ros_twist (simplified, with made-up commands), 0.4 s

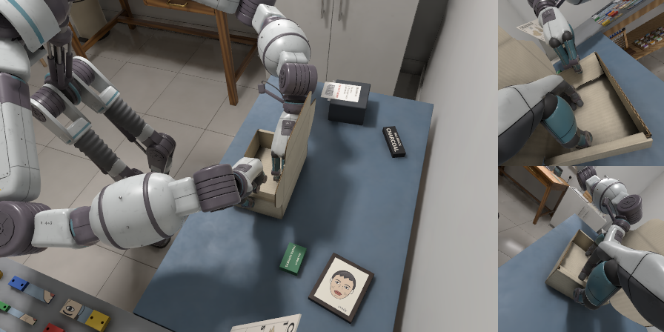R 696 -215 61, 12 10 -99, -1 99 10, 9, tips 22 36 151, 24 76 152, 9 54 86. L 726 -71 23, 1 0 -100, -19 98 0, 64, tips 21 -16 153, 30 -100 155, 6 -100 155. Base. Camera 973 -712 881, -31 55 -78, 91 40 -8

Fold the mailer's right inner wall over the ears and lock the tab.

right_twist: {linear: {x: 0.001, y: -0.012, z: -0.039}, angular: {x: -0.35, y: -0.01, z: -0.04}}
right_gripper: {position: 0.000}
right_thumb: {thumb_x: 0.003, thumb_y: 0.027, thumb_z: -0.007}
right_index: {index_x: 0.002, index_y: -0.017, index_z: -0.004}
right_middle: {middle_x: 0.000, middle_y: 0.003, middle_z: -0.005}
left_twist: {linear: {x: 0.000, y: 0.000, z: 0.000}, angular: {x: 0.00, y: 0.00, z: 0.00}}
left_gripper: {position: 0.049}
left_thumb: {thumb_x: 0.000, thumb_y: 0.000, thumb_z: 0.000}
left_index: {index_x: 0.000, index_y: 0.000, index_z: 0.000}
left_middle: {middle_x: 0.000, middle_y: 0.000, middle_z: 0.000}
cmd_vel: {linear: {x: 0.000, y: 0.000}, angular: {z: 0.000}}
